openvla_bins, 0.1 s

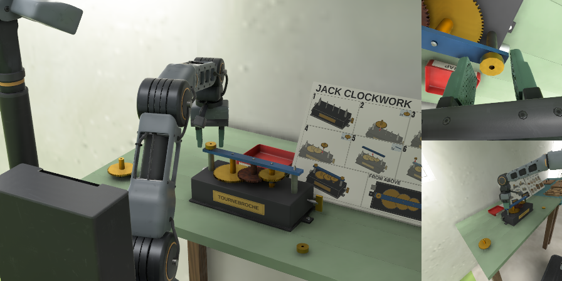R 0 0 1820, 3 91 41, -100 1 5, 44. Base. Camera 893, -3 -91 -41

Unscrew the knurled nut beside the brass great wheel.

128 130 129 128 128 128 10 128 128 128
